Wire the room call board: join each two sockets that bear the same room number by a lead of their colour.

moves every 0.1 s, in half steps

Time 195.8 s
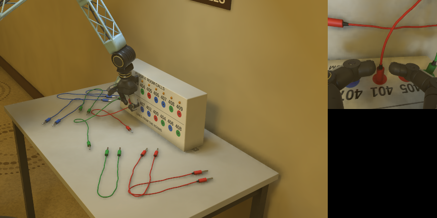C526 R454701676505597525440483578020t500477658i530625657m500521660r470623659e383542661

R475454481500496500500
R465456471502488500500
R459472464502480500500
R460486462502470500500
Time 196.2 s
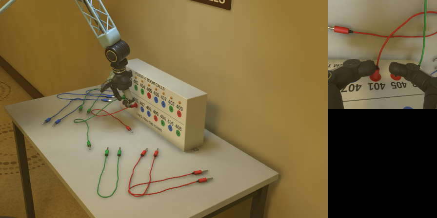C526 R447694670503596526432483572020t500477658i530625657m500521660r470623659e380533656

R470492466502464500500
R477496472502462500500
R489496478502462502500
R496498482502462502500
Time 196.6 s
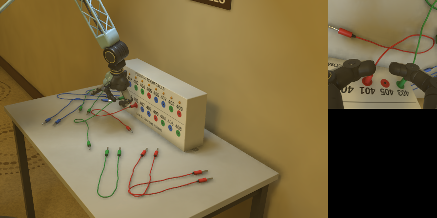C526 R443693665498596528418483554020t500477658i530625657m500521660r470623659e381530650

R501500487502460502500
R504500489502460500500
R506500490504462499500
R506500490504462501500
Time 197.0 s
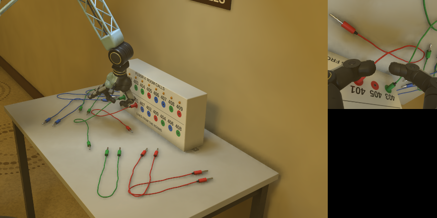C526 R443693663490596528406482529020t500477658i530625657m500521660r470623659e385531647

R508502490502462502500
R506506490502462502500
R505510495502462500500
R506514492504462501500
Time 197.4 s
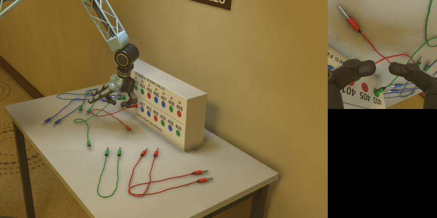C526 R444694661483595526402481503020t500477658i530625657m500521660r470623659e388535645

R507518494504464501500e526524490
R507524494502468502500e527526492
R506524499502474500500
R504518499500482500500
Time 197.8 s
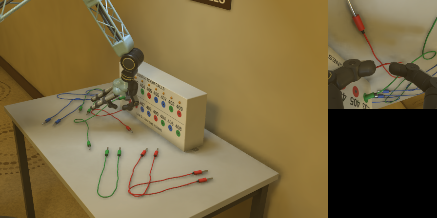C526 R445699660476594523404481478020t500477658i530625657m500521660r470623659e393540644

R502514500500490500500
R502506500500494500500
hold
hold
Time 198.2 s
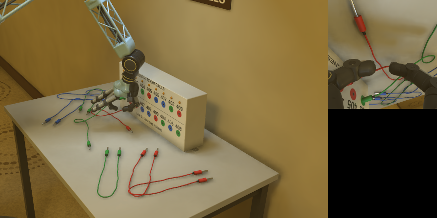C526 R446700660475594522405481474020t500477658i530625657m500521660r470623659e395542644

hold
R498510500
R498524500
R498548500500502500500
R498564500
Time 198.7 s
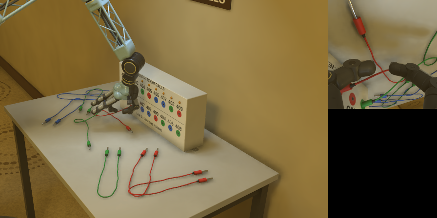C526 R445704660475594522405481475020t500477658i530625657m500521660r470623659e396545645

R496572501
R496566501
R498552500
R499534496
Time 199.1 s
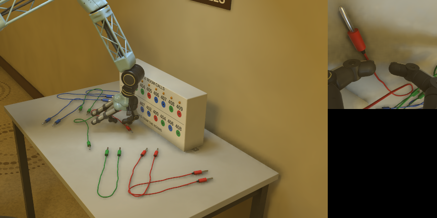C526 R445717661475594522405481475020t500477658i530625657m500521660r470623659e402554646

R491518490
R479508480
R466506467e504486474
R456504459t500499502
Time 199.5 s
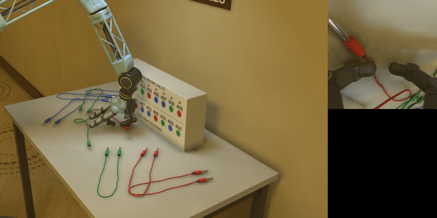C526 R442719658476595522405482475019t500478656i530625657m500521660r470623659e402553644

R450504454
R448504452t500499503
R448504452
R448504452t500499503
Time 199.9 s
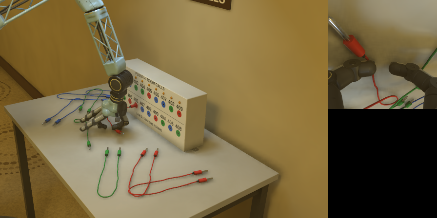C526 R433719649477595522405482475020t500478657i530625657m500521660r470623659e402548638

R448506454
R451504456
R460502462t500499502
R471494472
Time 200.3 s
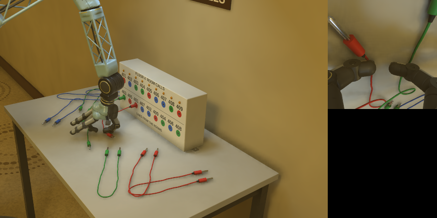C526 R424719641477595522405482475020t500477658i530625657m500521660r470623659e402545632

R486476485t500499502
R498454490
R507438486t500500499
R512436481t500501498e473456488
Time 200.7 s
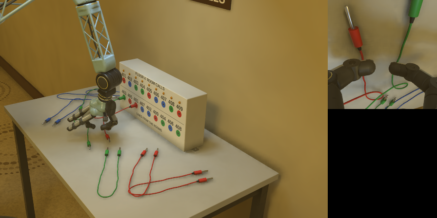C526 R423711638476595522405482476021t500476660i530625657m500521660r470623659e398539631

R514450482500500502500e478466486
R511466487e486478493
R505484493
hold
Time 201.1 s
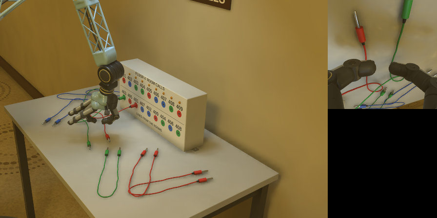C526 R425703635476594522405481476020t500477658i530625657m500521660r470623659e395533629

hold
hold
hold
R503494497
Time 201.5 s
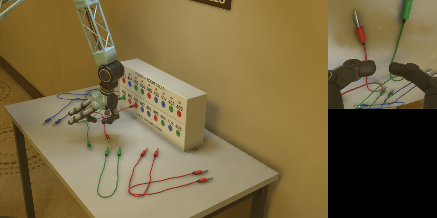C526 R425703635475594522405481475020t500477658i530625657m500521660r470623659e395534629

R509486494500502498500
R521474485500506498500
R533468476502510498500
R555464463502514498500
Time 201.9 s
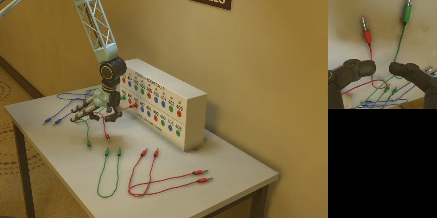C526 R430698631478595524404482480020t500477658i530625657m500521660r470623659e394531628

R571466453501516496500
R582472446501516496500
R585482443501516494500
R590492438501518494500
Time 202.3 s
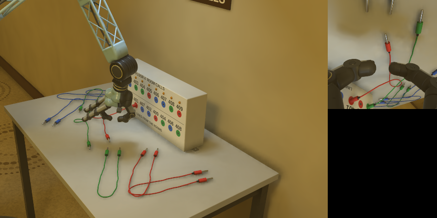C526 R447693620484595526401485491020t500477658i530625657m500521660r470623659e396532622

R590496438501518494500e530526462
R590500438501518494500e532530462
R590500438501518494500e531532464
R590504438499516494500e534538468
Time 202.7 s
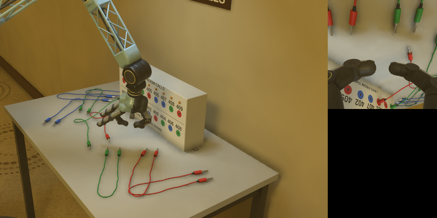C526 R463693610489595528401488502020t500477658i530625657m500521660r470623659e402538616

R589508441499518494500
R585516443499518494500
R578522447501518494500
R564528457501514494500
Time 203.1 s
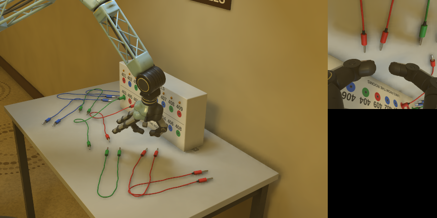C526 R482696597496596528402491515020t500477658i530625657m500521660r470623659e409547610

R548532466499512494500
R528528481499508496500
R516518490499506496500
R507510496
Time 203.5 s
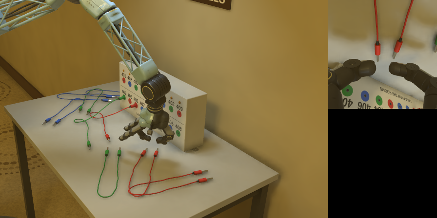C526 R487701593499596528402493520020t500477658i530625657m500521660r470623659e413554607

hold
hold
hold
hold
R500506500
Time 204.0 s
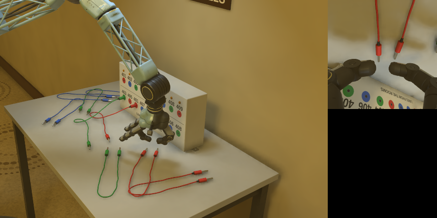C526 R488701593500596528402494520020t500477658i530625657m500521660r470623659e413554607

R500518502
R500536502500498500500
R502552502500496500500
R504564499500496500500
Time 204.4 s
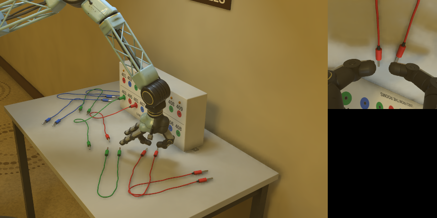C526 R488708593499596528402494519020t500477658i530625657m500521660r470623659e415558606

R504566501500496500500e522548487
R500556500
R500542500
R500528498
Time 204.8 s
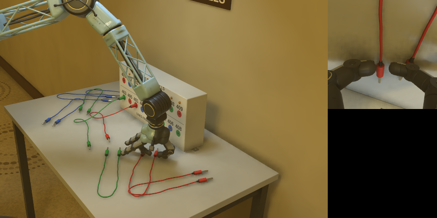C526 R488719593498596528402493517020t500477658i530625657m500521660r470623659e419567604

R500518500
R498514502m500500501
Rm500501502
hold
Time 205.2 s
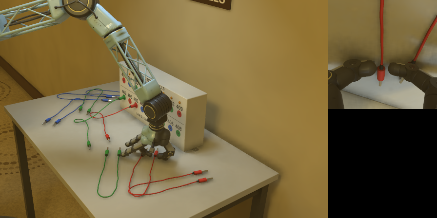C526 R489720593498596528402493517018t500478657i530625657m500520658r470623659e419568604

Rt500499501m500501503
hold
R498512500t500503501m500499502r500502498
R498512498t500504501m500496501
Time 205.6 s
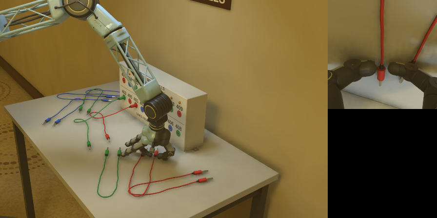C526 R489720593497596528402492517016t500479657i530625657m500518660r470623659e420569604

Rt500504500
R494512499t500503501m500496501
Rt500503501m500495500
Rm500495500
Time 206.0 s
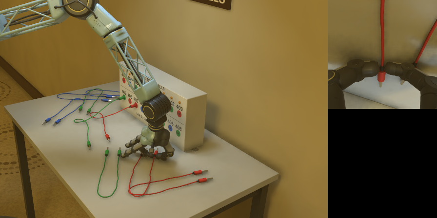C526 R489720593499596528402494517006t500483656i530625657m500513660r470622659e419568604

Rt500502501m500495500
Rt500497501m500495500
Rt500498501m500499500
Rt500501500i500497502m500496498r500501499
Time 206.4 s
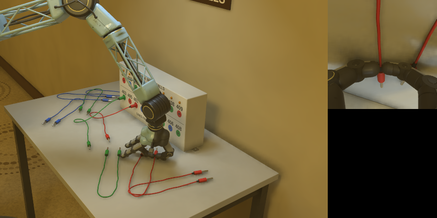C526 R488720593499596528402494517002t500483656i530625657m500509659r470622659e419568604

R498504500t500505499i500494505m500492495r500497502
R498496500t500507498i500493506m500488493r500493506
R498486500t500505499i500492506m500492495r500493506
R500474502t500503500i500492506m500495498
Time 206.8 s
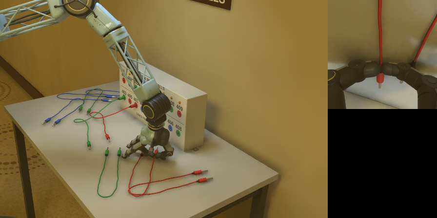C526 R488719593499596528402494517000t500485656i530616664m500508658r470614666e419567604

R500460500i500492506m500494498r500498502
R500450500i500492505m500496499r500497502
R500452500i500492505r500499501
R500464500t500503499i500494504
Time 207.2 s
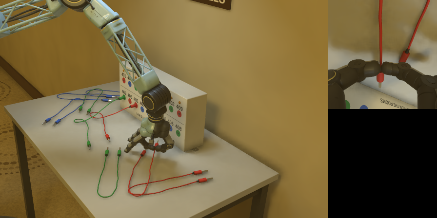C526 R488711593499596528402494517000t500485657i530608669m500508660r470610669e417561605

R500480500i500496502r500503497
hold
hold
hold
Ri500509495r500504498
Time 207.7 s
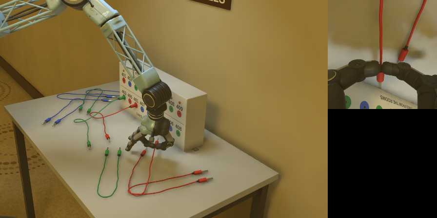C526 R488708593499596528402494517000t500485657i530604671m500508660r470607671e416559606

hold
Ri500509494
Ri500508494r500505496
Ri500508494r500507495
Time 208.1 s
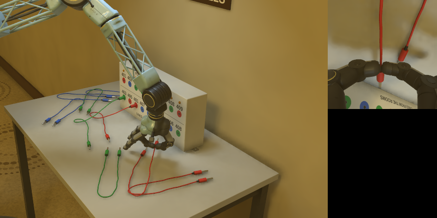C526 R488708593499596528402494517000t500485657i530613666m500508660r470611668e416559606

Ri500508494r500508494
Ri500507494r500507494
hold
hold
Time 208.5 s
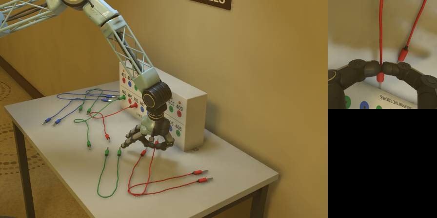C526 R488708593499596528402494517000t500485657i530623658m500508660r470619661e416559606

R495492505
R492482510500504500500
R483468522500508500500
R473456535500512500500e470446521
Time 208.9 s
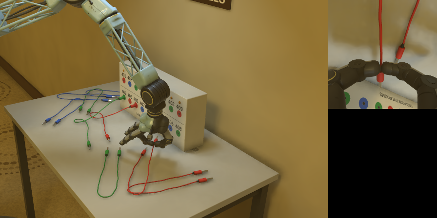C526 R487705595500596528402494520000t500485657i530624657m500508660r470620660e414556608

R459448553498516500500e459430534
R445446566498520500500
R432454579498524500500
R425466585498524502500
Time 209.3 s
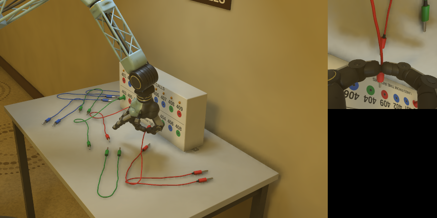C526 R477696607504596527406494533000t500485657i530624657m500508660r470620660e405541616

R422480588500524502500
R422490588500522502500
R420496588500522502500
R420498588498522502500e452462542
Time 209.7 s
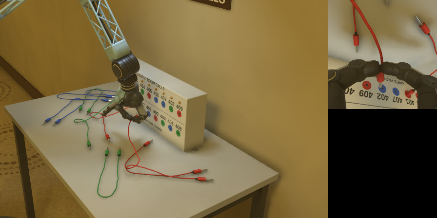C526 R463693622507596526412494546000t500485657i530624657m500508660r470620660e394531626

R420498588498520502500
R422498588498520502500
R420500588500522502500
R420502590500522502500
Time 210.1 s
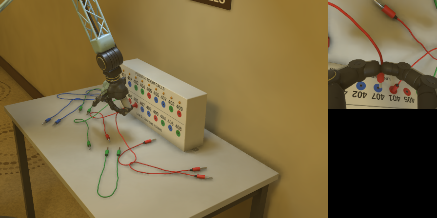C526 R445693642510596524421493561000t500485657i530624657m500508660r470620660e385524634

R425506591500522500500
R431512592500522500500
R440522594500524502500
R451530591500522502500
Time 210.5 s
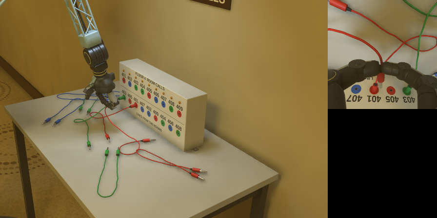C526 R431695661514597522432493573000t500485657i530624657m500508660r470621660e378522642

R471538580498520502500
R488538562498516500500
R499532541500510500500e516526517
R503520524502506500500e517518502
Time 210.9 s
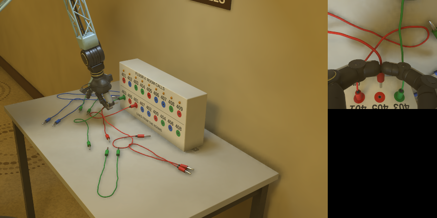C526 R427703674516597519441493580000t500485657i530624657m500508660r470621660e378527651

R504510509
hold
hold
R502498498
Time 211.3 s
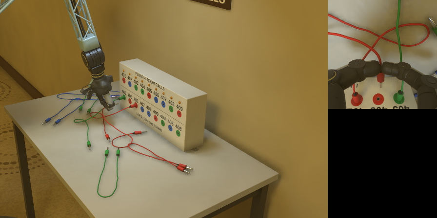C526 R428704676516597520442493581000t500485657i530624657m500508660r470621660e379529651

hold
hold
R509498504
R521498510
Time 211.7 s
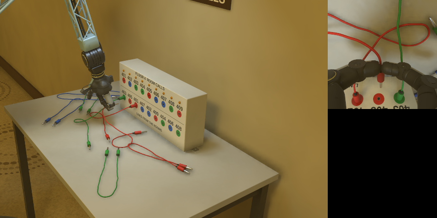C526 R428704676516597520442493581000t500485657i530624657m500508660r470621660e380529651

R537498520
R546500530498500500500
R546500532
R539500528
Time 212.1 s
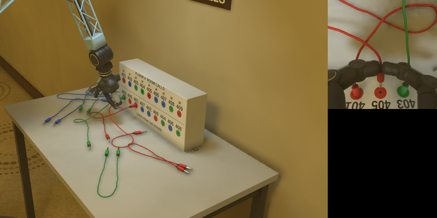C526 R437704681515597519442493581000t500485657i530624657m500508660r470621660e377533659

R529500518
R522498514
R516498515
R516500515
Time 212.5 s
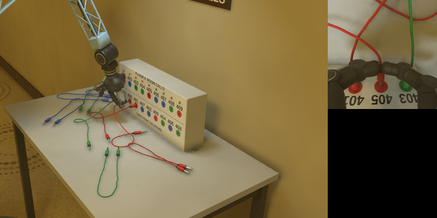C526 R441703684515597519442493581000t500485657i530624657m500508660r470621660e375536664

R517500512
R517500512
R518498516
R522498517i500501499r500504496
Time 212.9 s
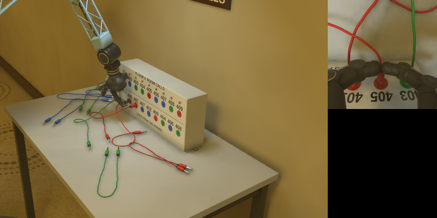C526 R444704686515597519442493581000t500485657i530624657m500508660r470621660e375538667

R522498517
R525496519r500503497
R527498520t500502499r500501500e502512510
R525498519r500499501e502510508
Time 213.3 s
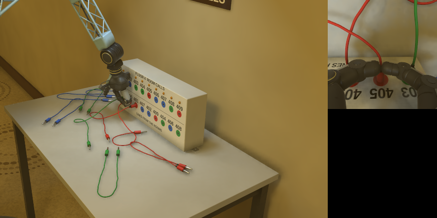C526 R447704688515597519442493581000t500485657i530625656m500508660r470625657e375540669

Rr500501500e501508506
R520496514
R510496506
R500496498
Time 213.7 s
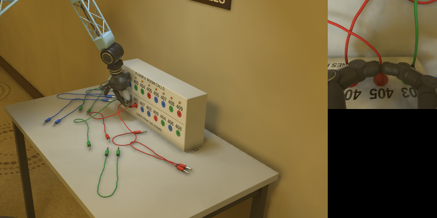C526 R447704688515597519442493581000t500485657i530625656m500508660r470626656e375540669

R497496497
Rr500501499
hold
hold
Rt500499501i500500501m500507500r500499501
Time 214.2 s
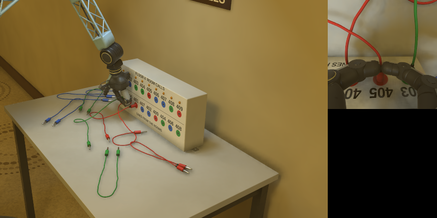C526 R446704688516597519442493581000t500485657i530625656m500508660r470626655e375539668

Rt500495501m500512500
Rt500490501m500516499
Rt500493500m500509500
Rm500503500
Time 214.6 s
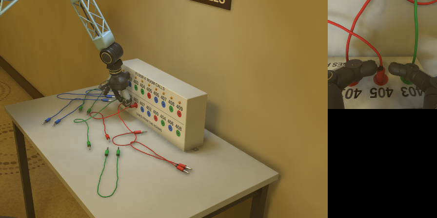C526 R446703688516597519442493581020t500478658i530625657m500521659r470625657e375539668

hold
R498496498
R495488497
R490472490500502500500
R482456484500504500500
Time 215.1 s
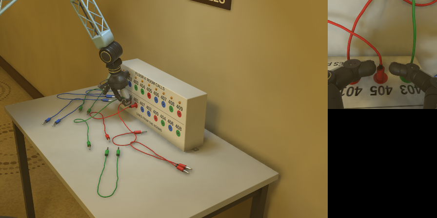C526 R445701687516597519442493581020t500477658i530625657m500521660r470625657e373537667

R472452476500512500500
R465464463500520500500
R464480451500532500500e475462481
R464488443500544500500e479468482
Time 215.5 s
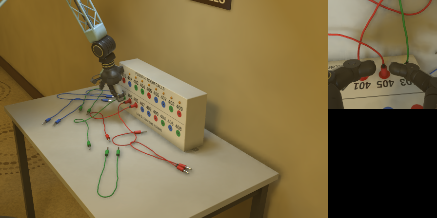C526 R439694681519597518453493588020t500477658i530625657m500521660r470625657e367528664

R469494435500554500500e479476490
R475496436500558498500e478484501
R483498436498558498500e476492512
R488498439498558498500e473500525
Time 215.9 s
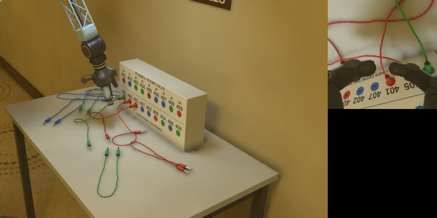C526 R434693669524596511485493599020t500477658i530625657m500521660r470625657e364524662

R492500438498558498500e471508535
R492502440498560498500e468518546
R496500439498560498500e464526556
R496500439498560498500e461534564
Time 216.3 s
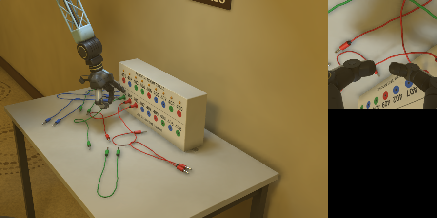C526 R433693655527596498531493595020t500477658i530625657m500521660r470625657e358526670

R495504442498558498500e463544570
R495508444498558498500e467552571
R496514446498558498500e475560569
R495520450498556498500
